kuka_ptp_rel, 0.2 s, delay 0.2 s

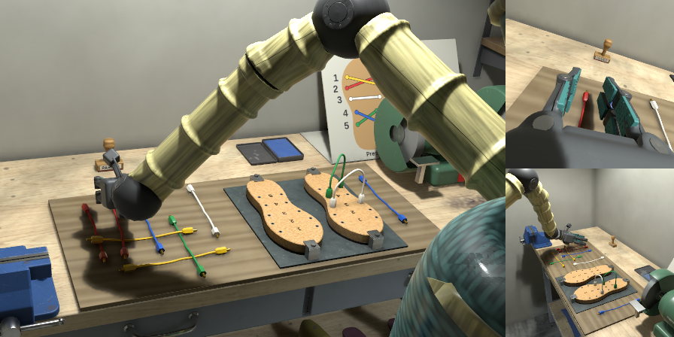R joints 121 -4 28 90 51 55 137, 967 -2 920, 87 -26 -42, -29 -96 0, 41. Torso joints 588. Camera -190 627 1652, 67 -58 -46, -62 -78 8

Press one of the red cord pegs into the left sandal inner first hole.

PTP_REL {A1 -1.26, A2 0.04, A3 -0.28, A4 -0.87, A5 -1.17, A6 -0.26, A7 0.39}
GRIP(27.2)
